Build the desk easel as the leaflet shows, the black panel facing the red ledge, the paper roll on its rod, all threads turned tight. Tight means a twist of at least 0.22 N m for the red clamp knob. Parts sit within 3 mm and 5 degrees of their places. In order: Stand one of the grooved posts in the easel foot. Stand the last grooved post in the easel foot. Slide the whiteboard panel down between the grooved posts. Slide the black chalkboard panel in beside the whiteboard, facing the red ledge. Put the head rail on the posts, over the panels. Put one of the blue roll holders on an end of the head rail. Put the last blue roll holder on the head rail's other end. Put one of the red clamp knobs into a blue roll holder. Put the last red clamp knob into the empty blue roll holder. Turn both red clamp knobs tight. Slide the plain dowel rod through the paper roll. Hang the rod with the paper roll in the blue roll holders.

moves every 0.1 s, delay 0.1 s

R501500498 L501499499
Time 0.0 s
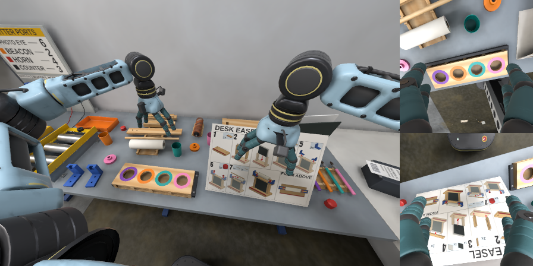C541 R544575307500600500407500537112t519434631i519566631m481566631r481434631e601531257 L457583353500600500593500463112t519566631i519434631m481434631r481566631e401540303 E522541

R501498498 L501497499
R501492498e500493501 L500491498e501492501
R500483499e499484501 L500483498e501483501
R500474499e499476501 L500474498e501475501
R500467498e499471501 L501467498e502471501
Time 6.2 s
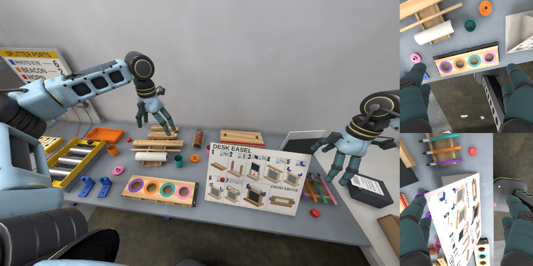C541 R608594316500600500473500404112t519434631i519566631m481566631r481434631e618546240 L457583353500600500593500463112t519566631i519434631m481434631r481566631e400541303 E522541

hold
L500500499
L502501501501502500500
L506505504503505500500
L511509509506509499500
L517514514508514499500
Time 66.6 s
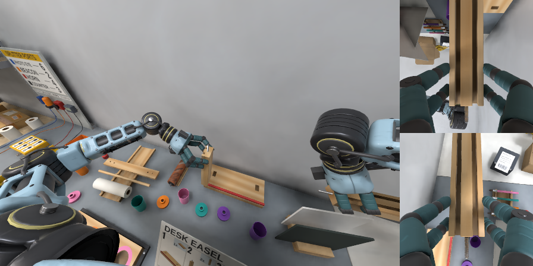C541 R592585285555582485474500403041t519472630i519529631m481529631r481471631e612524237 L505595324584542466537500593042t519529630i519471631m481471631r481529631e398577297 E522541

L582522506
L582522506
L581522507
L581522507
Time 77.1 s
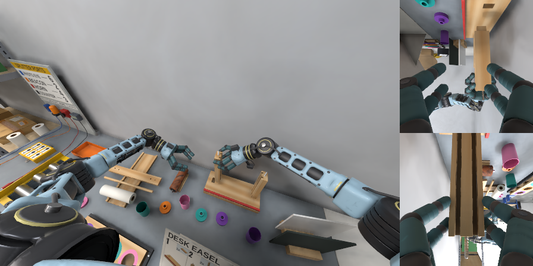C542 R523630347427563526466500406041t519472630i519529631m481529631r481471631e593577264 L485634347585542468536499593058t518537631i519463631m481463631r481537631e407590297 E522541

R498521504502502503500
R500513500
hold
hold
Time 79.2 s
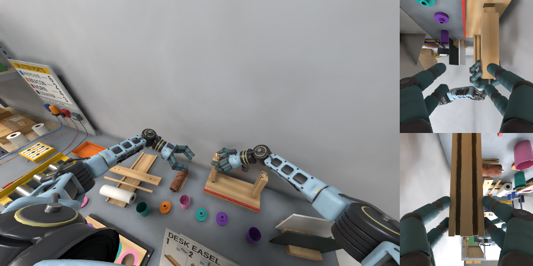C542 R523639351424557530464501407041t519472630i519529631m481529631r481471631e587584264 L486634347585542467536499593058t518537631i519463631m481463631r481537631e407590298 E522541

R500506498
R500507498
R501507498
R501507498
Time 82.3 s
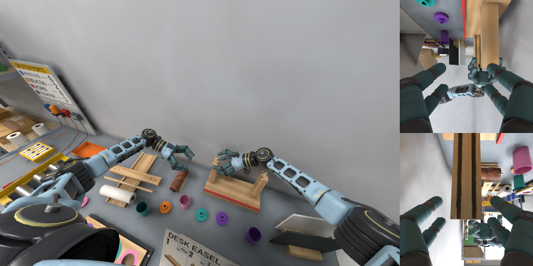C542 R526639349424557531464502407068t519458631i519542631m481542631r481458631e590585262 L486634347585542467536499593058t518537631i519463631m481463631r481537631e407590297 E522541

R519439455498498494500
R517440446497498492500
R520444439496497490500
R525450437495497488500
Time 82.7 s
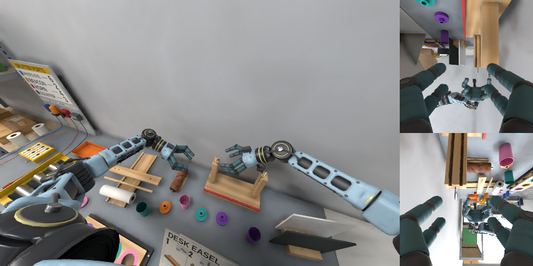C542 R533620338427562530464503407068t519458631i519542631m481542631r481458631e606572254 L485634347585542467536499593058t518537631i519463631m481463631r481537631e407590298 E522541

R537462438495496485500
R549475441494496482500
R559487445493495480500
R564496448493495479500
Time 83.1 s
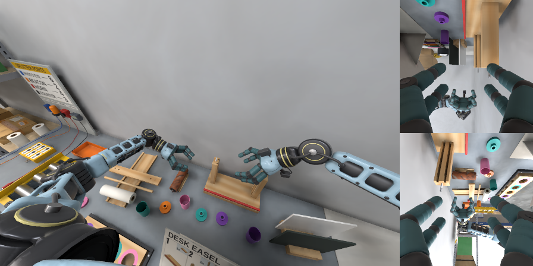C541 R543607319437573525467504406068t519458631i519542631m481542631r481458631e618560240 L485634347585542467536499593058t518537631i519463631m481463631r481537631e407590298 E522541

R567500450493495478500
R568502451493495478500
R568502451492496478500
R568503452492496478500e506492458
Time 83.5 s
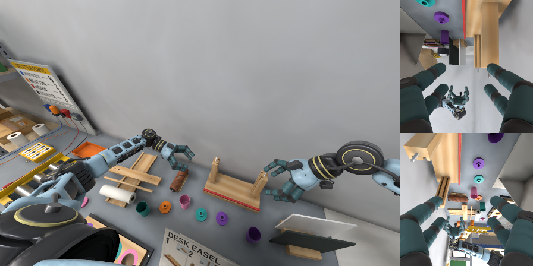C541 R561606305452586518472504404068t519458631i519542631m481542631r481458631e623555225 L485634347585542467536499593058t518537631i519463631m481463631r481537631e407590298 E522541

R569506454492496478500e504494460
R570512459493496478500
R568525471493496480500
R566539484494497482500
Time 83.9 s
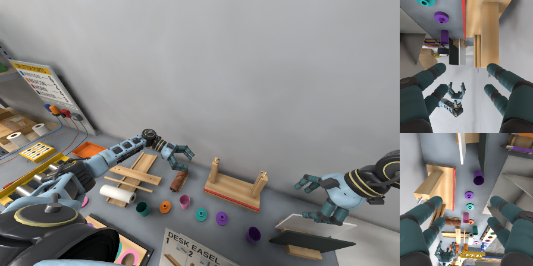C541 R586609289475596509477503403068t519458631i519542631m481542631r481458631e625553212 L485634347585542468536499593058t518537631i519463631m481463631r481537631e407590298 E522541

R563550497494497484500
R558556505495497486500
R548551508497498488500
R537542507498498491500
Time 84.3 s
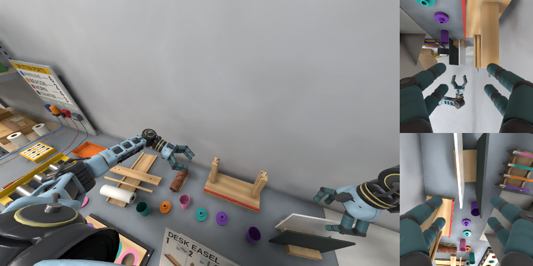C541 R607622286492600502481501402068t519458631i519542631m481542631r481458631e625556210 L485634347585542468536499593058t518537631i519463631m481463631r481537631e407590298 E522541

R523527504499499494500
hold
hold
hold
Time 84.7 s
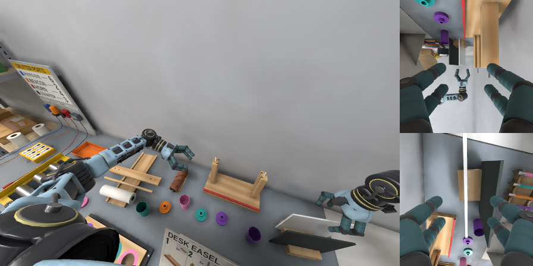C541 R616633288499600500482500402068t519458631i519542631m481542631r481458631e625558214 L485634347585542468536499593058t518537631i519463631m481463631r481537631e407590298 E522541

hold
hold
R500500499
hold
R499501499
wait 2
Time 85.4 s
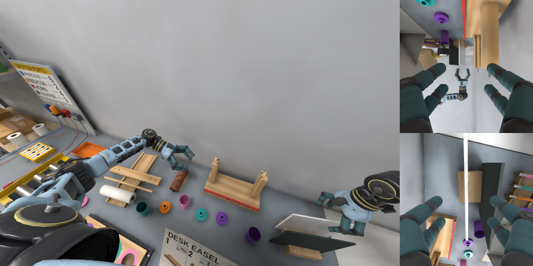C541 R617634288500600500482500402068t519458631i519542631m481542631r481458631e625558214 L485634347585542468536499593058t518537631i519463631m481463631r481537631e407590298 E522541

hold
hold
R500508499t500511500i500488500m500488500r500512500
R500517499
R500525499t500511500i500488500m500488500r500512500
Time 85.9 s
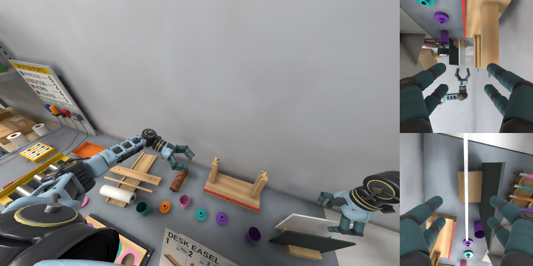C541 R617634288500600500482500402064t519460631i519540631m481540631r481460631e625558214 L485634347585542468536499593058t518537631i519463631m481463631r481537631e407590298 E522541

R500527499t500512500i500488500m500488500r500512500e499504510
R500523499t500512500i500488500m500489500r500511500
R500516499t500508498i500489498m500489498r500511498
Rt500504500i500497500m500496500r500504500
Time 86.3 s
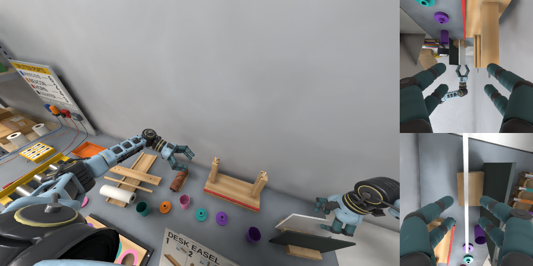C541 R617642288500600500482500402033t519476632i519525631m481525631r481475631e624560217 L485634347585542468536499593058t518537631i519463631m481463631r481537631e407590298 E522541

Rt500508498i500489497m500489497r500511497
Rt500516494i500478491m500478491r500522491
Rt500504499i500495499m500495499r500505499
R500500499t500493502i500508503m500508503r500492503
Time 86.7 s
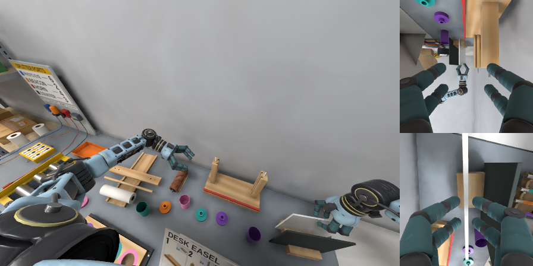C541 R617645288500600500482500402009t519487629i519512628m481512628r481488628e624560217 L485633347585542468536499593058t518537631i519463631m481463631r481537631e407590298 E522541

Rt500489504i500513505m500513505r500488505
Rt500500502i500502503m500502503r500498503
Rt500503501
Rt500505500i500495500m500495500r500506500
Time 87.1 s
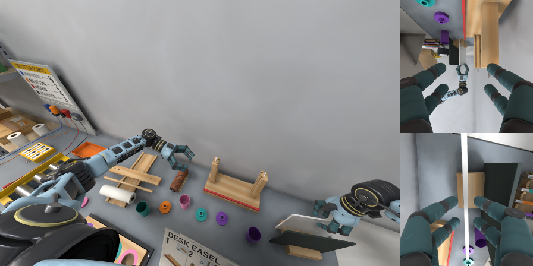C541 R617645288500600500482500402022t519481631i519518631m481518631r481482631e624560217 L485634347585542468536499593058t518537631i519463631m481463631r481537631e407590298 E522541

Rt500506500i500494500m500494500r500506500
Rt500506500i500494500m500494500r500506500
Rt500506500i500495500m500494500r500506500
Rt500506500i500494500m500494500r500506500
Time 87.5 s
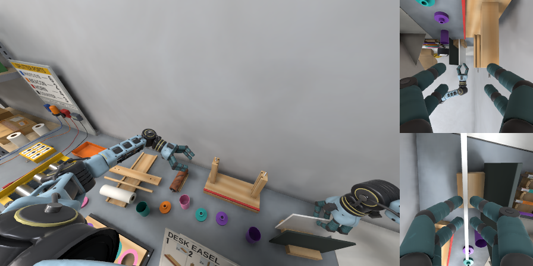C541 R617645288500600500482500402007t519489631i519512631m481512631r481488632e624560217 L485634347585542468536499593058t518537631i519463631m481463631r481537631e407590298 E522541

Rt500501500i500497500m500499500r500506500
Rt500510495i500484492m500484492r500515492
Rt500519488i500471481m500470481r500528481
R500499499t500526483i500462471m500462471r500537471
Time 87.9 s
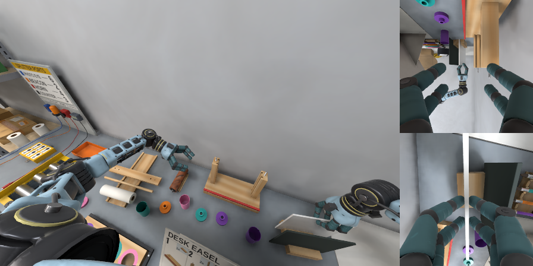C541 R617645288500600500482500402002t519491632i519509632m481510632r481492632e625560217 L485634347585542468536499593058t518537631i519463631m481463631r481537631e407590298 E522541

R499495499i500464472r500536472
R499489499t500524485
R499474499
R499458499
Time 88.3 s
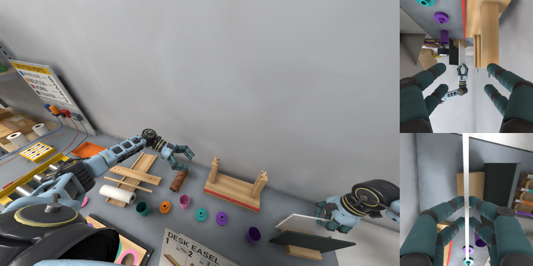C541 R617644288500600500482500402000t519493630i519508631m481508631r481493631e624560217 L485633347585542468536499593058t518537631i519463631m481463631r481537631e407590298 E522541

R497444501
R493437504
R483433511500501500500
R473432519500502500500
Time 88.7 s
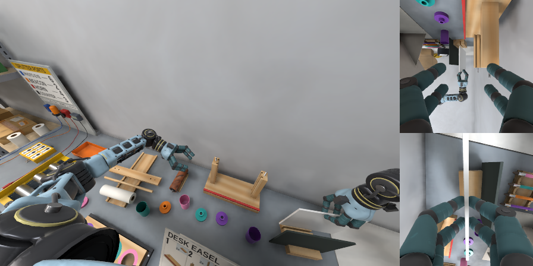C541 R616629288500600501482501402000t519493630i519508631m481508631r481493631e625557214 L485633347585542467536499593058t518537631i519463631m481463631r481537631e407590298 E522541

R465432526500502500500e496481530
R461433530499503500500e493476538
R458434532499503500500
R457437532499503500500
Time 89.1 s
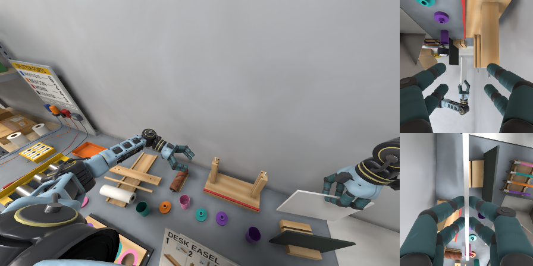C541 R608610295500600501480501402000t519493630i519508631m481508631r481493631e624551221 L485634347585542468536499593058t518537631i519463631m481463631r481537631e407590298 E522541

R454440534500503500500
R452443536500504500500
R448449539501504500500
R445456541501504500500
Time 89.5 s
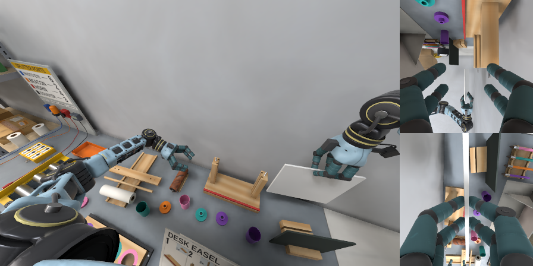C541 R593588307500600500476500403000t519493630i519508631m481508631r481493631e619543236 L485633347585542468536499593058t518537631i519463631m481463631r481537631e407590298 E522541

R441467545501504501500
R439478547500505501500
R437492548501505500500
R437504548501505500500
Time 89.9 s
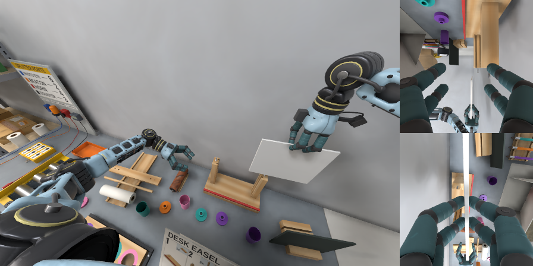C541 R575576322500600500471500404000t519493630i519508631m481508631r481493631e606536253 L485633347585542468536499593058t518537631i519463631m481463631r481537631e407590298 E522541

R439516547501505500500
R444524544501505500500
R458530533
R473531521
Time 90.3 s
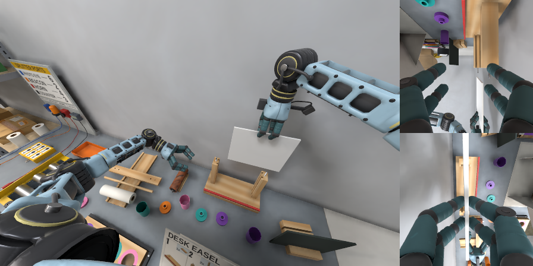C542 R556579338500600499466499406000t519493630i519508631m481508631r481493631e587537269 L485634347585542468536499593058t518537631i519463631m481463631r481537631e407590297 E522541

R488528509
R497521502
R501513499
hold
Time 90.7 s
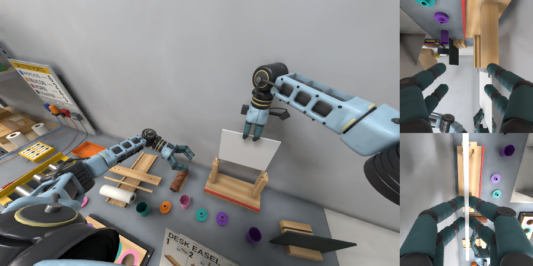C542 R549589343501600500464500407000t519493630i519508631m481508631r481493631e580541273 L486633347585542468536499593058t518537631i519463631m481463631r481537631e407590297 E522541

hold
hold
Rt499523486i500464472
hold
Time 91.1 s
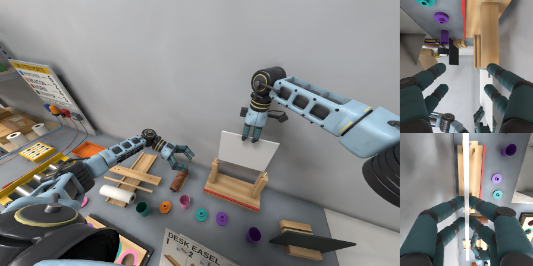C542 R549590343501600500464500407000t519493630i519508631m481508631r481493631e580542273 L486633347585542467536499593058t518537631i519463631m481463631r481537631e407590297 E522541

hold
R501499498
R501499498
R501499497
hold
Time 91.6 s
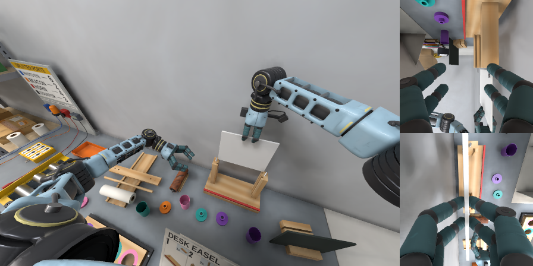C542 R549590343500600500464500407000t518493630i519508631m481508631r481493631e580542273 L486633347585542467536499593058t518537631i519463631m481463631r481537631e407590297 E522541

hold
hold
hold
R502499499500501501500
R503500500500502501500
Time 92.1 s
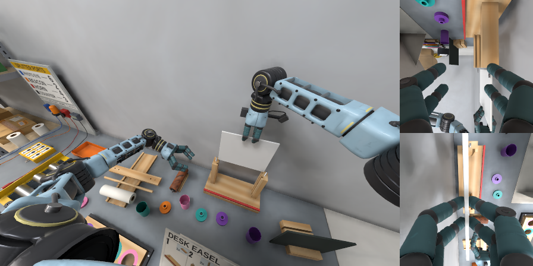C542 R549590343500600500465500407000t518493630i519508631m481508631r481493631e580542273 L486633347585542467536499593058t518537631i519463631m481463631r481537631e407590297 E522541

R503502501499503502500
R502504500
R501505499
R501506498
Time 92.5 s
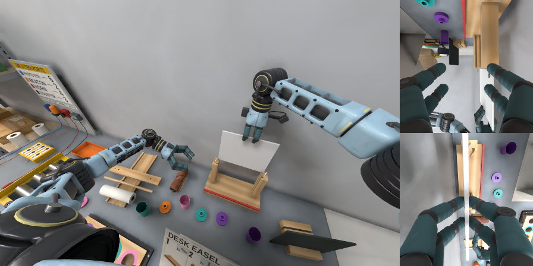C542 R550591344499600499462499407000t518493630i519508631m481508631r481493631e580543273 L486633347585542468536499593058t518537631i519463631m481463631r481537631e407590297 E522541

R501506498
R501506498
R501506498
R501507498
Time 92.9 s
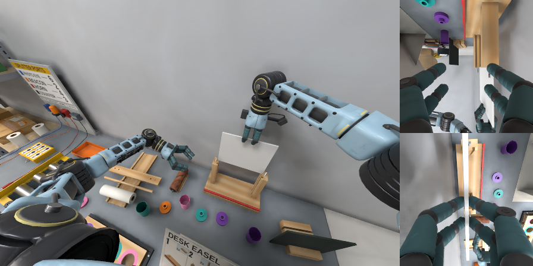C542 R550594344499600499462499408000t518493630i519508631m481508631r481493631e580544273 L486633347585542468536499593058t518537631i519463631m481463631r481537631e407590297 E522541

R501506498
hold
hold
R500500497
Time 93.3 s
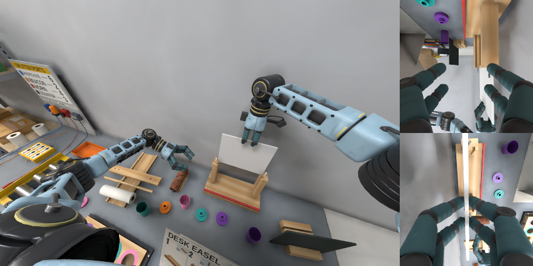C542 R550596344499600499462499408000t518493630i519508631m481508631r481493631e580545273 L486633347585542468536499593058t518537631i519463631m481463631r481537631e407590297 E522541

hold
hold
hold
R501507498
R501517498t501523487
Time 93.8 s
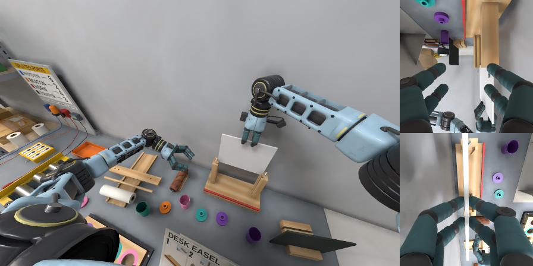C542 R550596344499600499462499408000t518493630i519508631m481508631r481493631e581545273 L486633347585542467536499593058t518537631i519463631m481463631r481537631e407590297 E522541

R501529499
R501536499
R500541498
R500543498
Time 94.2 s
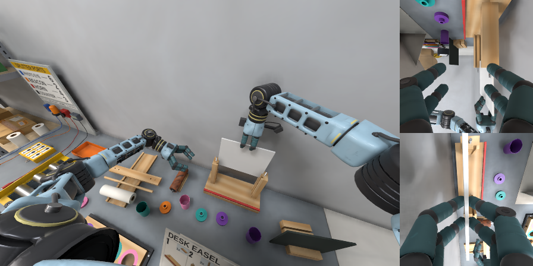C542 R550602344499600499462499408000t519493630i519508631m481508631r481493631e581548274 L486633347585542468536499593058t518537631i519463631m481463631r481537631e407590297 E522541

R500545498501500499500
R500545498
R501544498
R501544498
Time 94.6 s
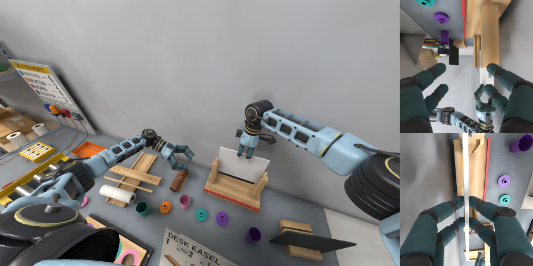C542 R550618344499600499462499407000t519493630i519508631m481508631r481493631e581555274 L486633347585542468536499593058t518537631i519463631m481463631r481537631e407590297 E522541

R501544498
R501542498
R500534498
R500524498
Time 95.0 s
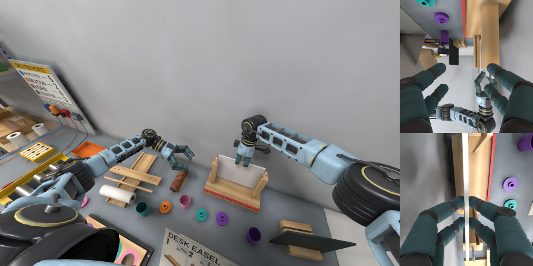C542 R550633344499600499462499408000t519493630i519508631m481508631r481493631e579562275 L486633347585542468536499593058t518537631i519463631m481463631r481537631e407590297 E522541

R501516498
R501510498
hold
hold
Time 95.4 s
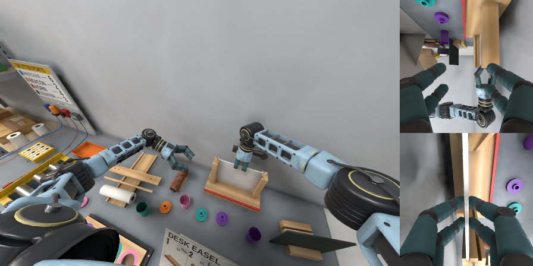C542 R550639344500600499462499407000t519493630i519508631m481508631r481493631e577566275 L486633347585542468536499593058t518537631i519463631m481463631r481537631e407590297 E522541

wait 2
Rt500517491i500471481m500471481r500529481
Rt500506497i500489495m500489495r500511495
Rt500499500i500501500m500501500r500499500
Rt500497500i500503500m500503500r500497500
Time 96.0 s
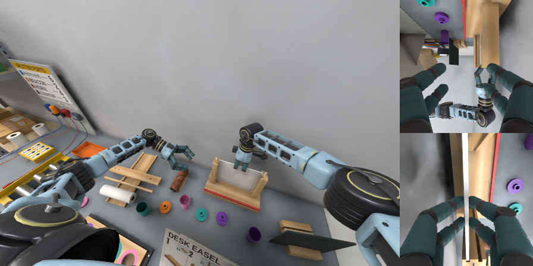C541 R550640344500600500462499407001t519492631i519509631m481509631r481492631e577566275 L486633347585542468536499593058t518537631i519463631m481463631r481537631e407590298 E522541

Rt500495500i500505500m500505500r500495500
Rt500488500i500511499m500511499r500488499
R500493499t500490501i500510500
R501484497500499500500t500494500i500506500m500506500r500493500
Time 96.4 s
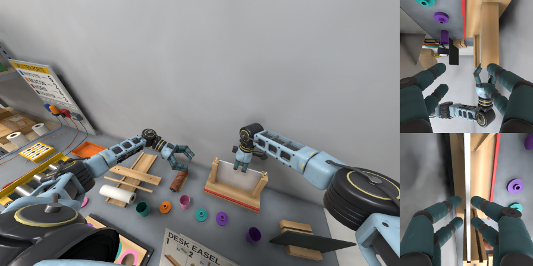C542 R550640344500600500462499407012t519486631i519514631m481515631r481487631e577566275 L486633347585542467536499593058t518537631i519463631m481463631r481537631e407590298 E522541

R504468493
R510455486e526471492
R524454471500498500500
R537461455500496500500
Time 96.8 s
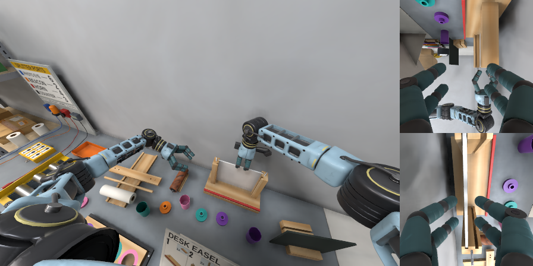C542 R552630342500600500463500407024t519480631i519520631m481521631r481480631e581562274 L486634347585542467536499593058t518537631i519463631m481463631r481537631e407590297 E522541

R547475442499495500500
R552487435499494500500
R553496432499494501500
R553501432499494501500
